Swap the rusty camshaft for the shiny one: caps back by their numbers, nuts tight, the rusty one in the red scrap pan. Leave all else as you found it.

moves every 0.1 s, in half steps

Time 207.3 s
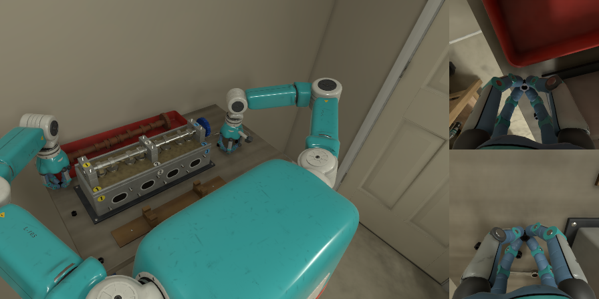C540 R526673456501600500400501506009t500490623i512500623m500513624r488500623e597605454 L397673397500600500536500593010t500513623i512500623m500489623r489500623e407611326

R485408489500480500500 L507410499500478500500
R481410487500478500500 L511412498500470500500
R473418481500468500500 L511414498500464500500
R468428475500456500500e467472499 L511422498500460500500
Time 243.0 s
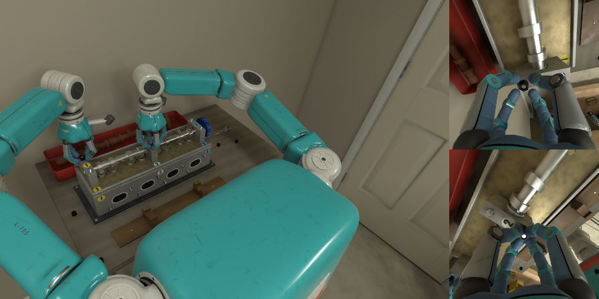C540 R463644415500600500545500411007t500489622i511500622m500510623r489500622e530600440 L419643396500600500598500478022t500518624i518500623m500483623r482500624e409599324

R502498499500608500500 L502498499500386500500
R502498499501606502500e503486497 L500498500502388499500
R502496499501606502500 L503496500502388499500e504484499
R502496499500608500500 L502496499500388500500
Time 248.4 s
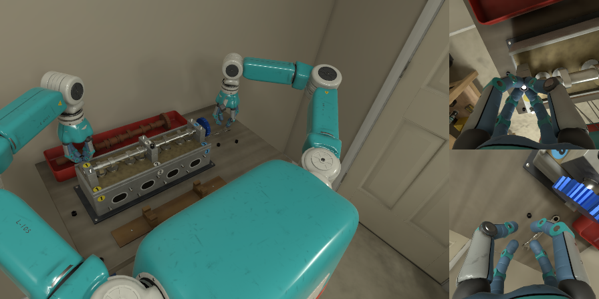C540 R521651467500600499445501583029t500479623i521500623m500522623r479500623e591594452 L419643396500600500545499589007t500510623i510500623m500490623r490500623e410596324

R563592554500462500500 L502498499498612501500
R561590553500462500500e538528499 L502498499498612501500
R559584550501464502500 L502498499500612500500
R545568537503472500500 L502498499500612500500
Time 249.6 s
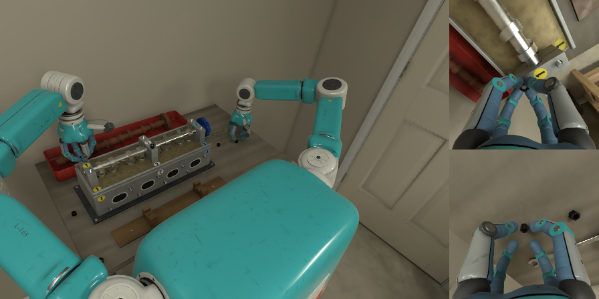C540 R536676480500600500421500561029t500479623i521500623m500522623r479500623e601604452 L419643396501600500573499432007t500510623i510500623m500489623r490500623e409601325

L502498499501522502500
L502498499501518502500
L502498499500516500500
L502498499500494500500
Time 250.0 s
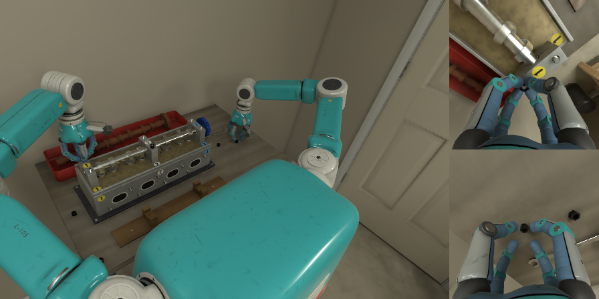C540 R536676480500600500421500561029t500479623i521500623m500522623r479500623e601604452 L419643396500600500566500424008t500510623i510500622m500489623r490500623e409601325

hold
Lt500477484i469500476m500532473
hold
hold
R501506502500486500500t500505500i495500500m500496500r504500500 L502496499t500486492i481500488m500520487r520500488
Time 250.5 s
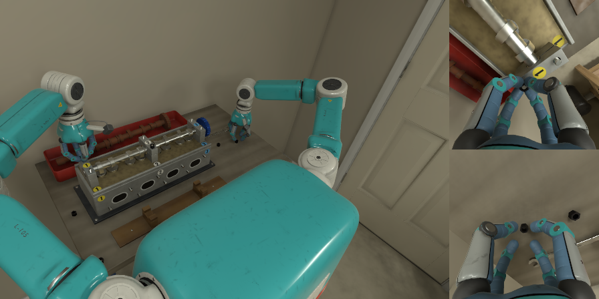C540 R536676480500600500420500561029t500479623i521500623m500521623r479500623e601604452 L419643396500600500569500428007t500510623i510500623m500489623r490500623e409601325

R501514502500472500500 L502494499t500499499i498500499m500502499r502500499
R501520502500472500500t500505500i495500500r504500500 Lt500501500i501500500m500499500r499500500
R500520500500480500500t500505500i495500500m500496500r505500500 L502488499t500502500i502500500m500498500r498500500
R500516500500490500500t500505500i495500500m500496500 L503462495t500503499i503500499m500497499r497500499
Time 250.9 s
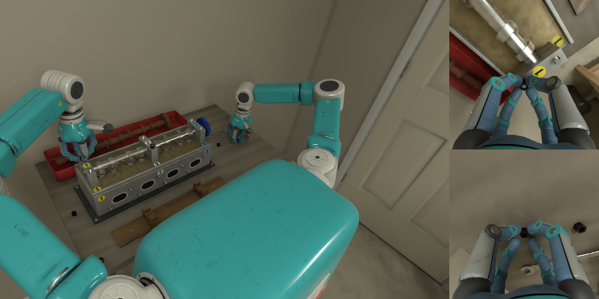C540 R536681480500600499411500546018t500486623i515500623m500517623r484500623e601606453 L419642396500600500569500428013t500513624i513500623m500487624r487500624e409601325

R502510499t500505500i495500500m500496500r505500500 L507438486500492500500t500506499i506500499m500494499r493500499
R502504499t500505500i495500500m500496500r505500500 L517452467500456500500t500508500i508500500m500492500r492500500
Rt500505500i495500500m500496500r505500500 L524482448500420500500
Rt500501499i498500499m500499499r501500499 L529502436500402500500
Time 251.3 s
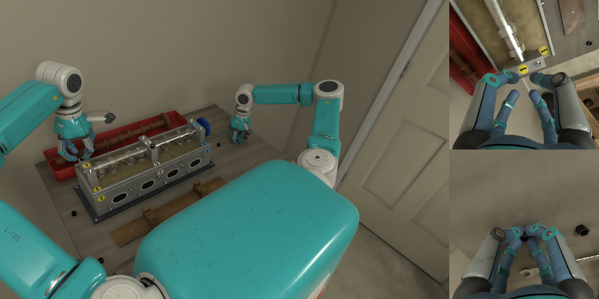C540 R536682480500600500411500545011t500490624i511500624m500515624r487500624e600606453 L423634388500600500592500460027t500520623i520500623m500480623r480500623e408596320

R502500499t500504497i494500496m500494497r506500496 L532508433500398500500r498500500
Ri493500496m500493496r507500496 L533512432500396500500i501500500e485482439
L533516432502398499500
L532536430502398499500
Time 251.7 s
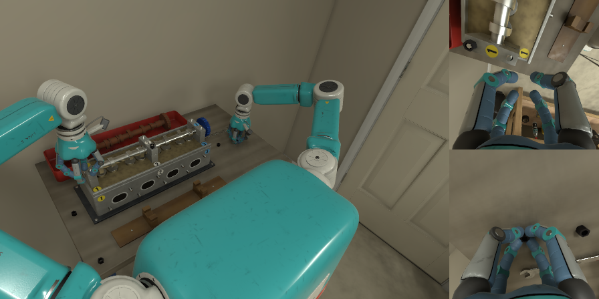C540 R536682480500600499411500545010t500491623i511500623m500514623r488500623e600607453 L430638373500600501594500534029t500521623i521500623m500479623r479500623e404593307

R502494499 L532558430500396500500
R497476497 L532572430499396498500
R495454494501494502500 L533576432499398498500e491506455
R488448486503472500500 L533576432500398500500
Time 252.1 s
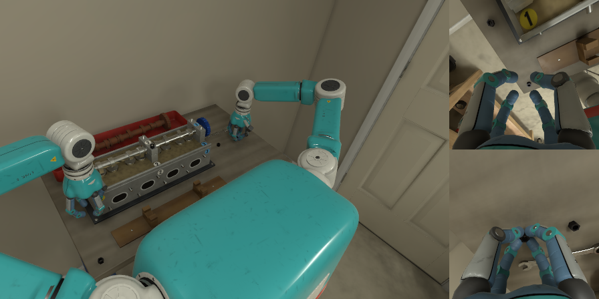C540 R535676480499600500409500541010t500491623i511500623m500514623r488500623e601605453 L437654358500600499545501589029t500521623i521500623m500479623r479500623e401595296

R482452482502448499500 L533574432500396500500
R475456477499432498500 L531576431502398499500
R471454472500424500500e484482500 L529572436500404500500
R471452469500422500500 L524558451500426500500
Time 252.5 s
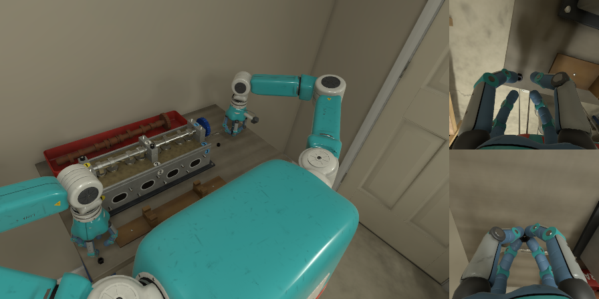C540 R530666475500600500400500491010t500491623i511500623m500514623r488500623e599602453 L443671344500600500475501597029t500521623i521500623m500479623r479500623e399599289

R471450469500422500500 L515542469500452500500
R470452471500422500500 L508522485500476500500
R468452469500422500500
R468452469500422500500
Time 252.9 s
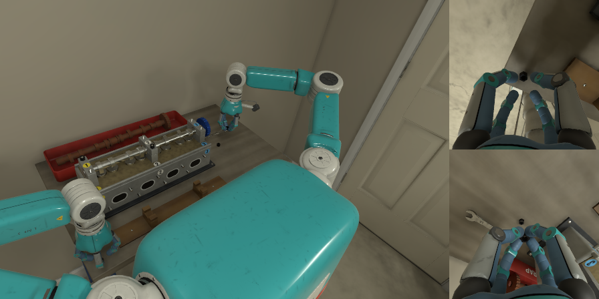C540 R523657468500600500422500438010t500491623i511500623m500514623r488500623e595599453 L444675341500600500460500592029t500521623i521500623m500479623r479500623e399602288

R470452471500422500500
R470452471500422500500e473482499
R470452471500422500500
R470450471500422500500
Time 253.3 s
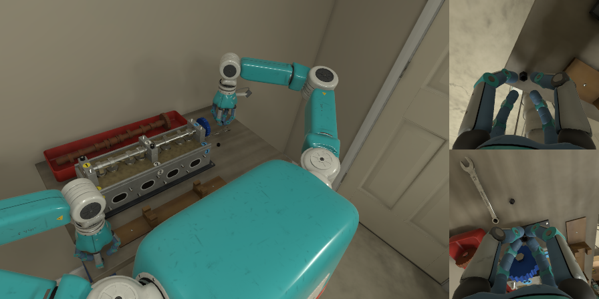C540 R516647462500600500469500405010t500491623i511500623m500514623r488500623e589596453 L444675341500600500460500592029t500521623i521500623m500479623r479500623e399602288

R468452469500422500500
R470456471500422500500
R471462469500420500500
R471472469500420500500e467490499
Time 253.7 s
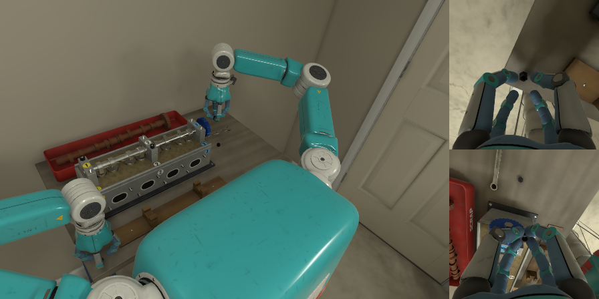C540 R509638456500600500527500404010t500491623i511500623m500514623r488500623e582595454 L444675341500600500461500592029t500521623i521500623m500479623r479500623e399602288

R470484471500422500500e467492499
R468490469500424500500
R470494471500424500500
R472494474500430500500
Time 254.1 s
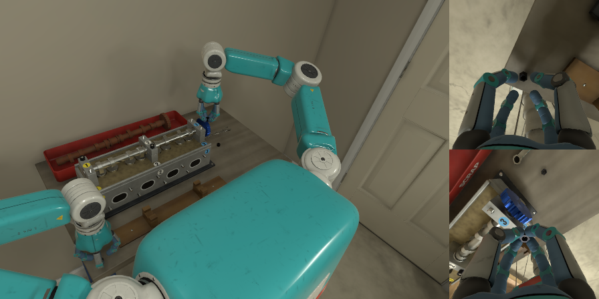C540 R502637450500600500575500434010t500491623i511500623m500514623r488500623e575594454 L444675341500600500460500592029t500521623i521500623m500479623r479500623e399601288

R478494477500440500500
R484498482500454500500
R490502488500470500500
R495502494500486500500
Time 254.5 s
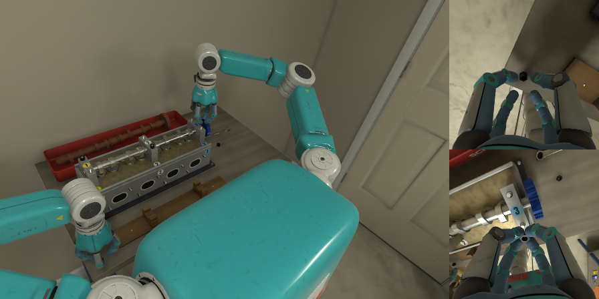C540 R499637447500600500591500459010t500491623i511500623m500514623r488500623e570596454 L444675341500600500461500592029t500521623i521500623m500479623r479500623e399601288

hold
hold
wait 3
R503498500
Ri493501496r506501497
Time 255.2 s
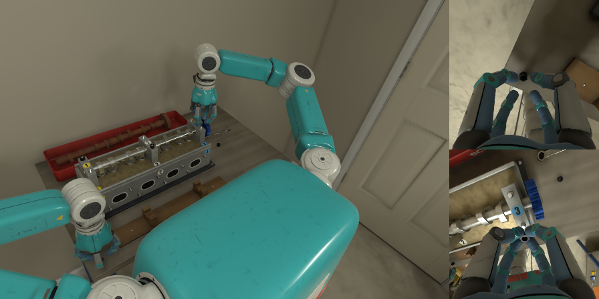C540 R499637447500600500591500459010t500491623i511500623m500514623r488500623e570596454 L444675341500600500461500592029t500521623i521500623m500479623r479500623e399601288

hold
hold
Rt500503499i494501497r506501497 L500506497500496500500t500495500i495500500m500505500r505500500
L499516498500492500500
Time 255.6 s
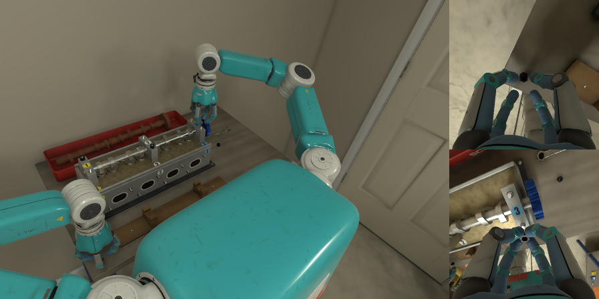C540 R499637447500600500591500459010t500491623i511500623m500514622r488500623e570596454 L444676341500600500459501591025t500519623i519500623m500480623r480500623e399602288

L499522498500492500500t500495500m500505500r505500500
R500498500500498500500 L499520498t500495500i495500500m500506500r505500500
L502516499501498502500t500495500i495500500m500506500r505500500
Ri493501497m500493497r506501497 L502512499t500495500i495500500m500506500r505500500
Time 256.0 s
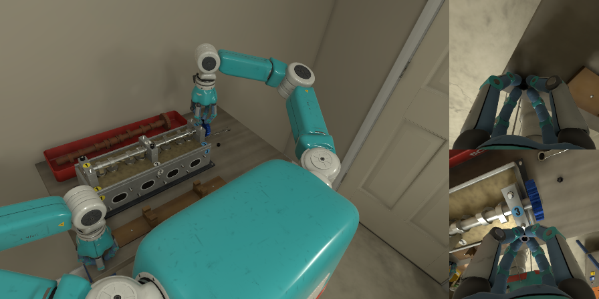C540 R499637447500600500592500460010t500491623i511500623m500514622r488500623e570596454 L444681341500600500456500590013t500513623i514500623m500487624r486500623e398605289

Ri494501497r506501497 Lt500495500i495500500m500506500r506500500
Ri493501497r506501497 Lt500499500m500501500r506500500
Ri493501497r506501497 L500502500t500496498i495500497m500505497r505500497
Ri493501497r506501497 Lt500495496i492500495m500508495r507500495
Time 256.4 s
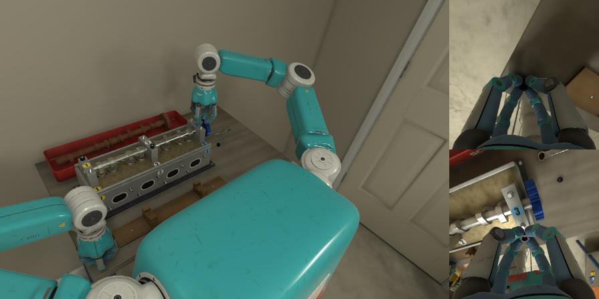C540 R499637447500600500592500460010t500490623i511500623m500514622r488500623e570596454 L444681341500600500456500590010t500511624i512500624m500488624r488500624e398605290

Ri493501497r506501497 Lr506500496
Ri493501496r506501497 Li494500497
Ri493501496r506501497 Lt500495498m500507497
Ri493501496r506501497 L500496500
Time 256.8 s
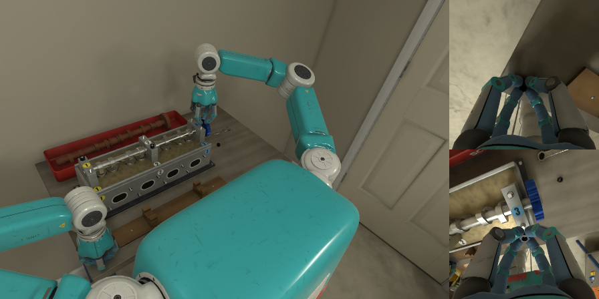C540 R499637447500600500592500460010t500490623i511500623m500514622r488500623e570596454 L444681341500600500456500590010t500511623i512500623m500488623r488500623e398605290

Ri494501497r506501497 L501478502
Ri494501497r506501497 L502456509500496500500e508472503
R503496497i494501497r506501497 L506444532500480500500e509462519
Ri494501497r506501497e503492497 L507442554500462500500
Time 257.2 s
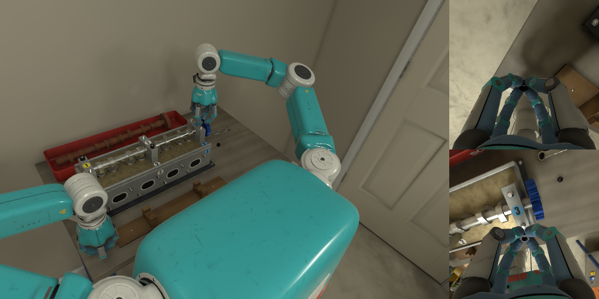C540 R499637447500600500592500460010t500490623i511500623m500514622r488500623e570596454 L445672346500600500447500585010t500511623i512500623m500488623r488500623e399600291

Ri494501497r506501497 L509444566500454500500
Ri494501497r506501497 L509446569500452500500
Ri494501497r506501497 L510448570502452499500
Ri494501497r506501497 L510448570502454499500
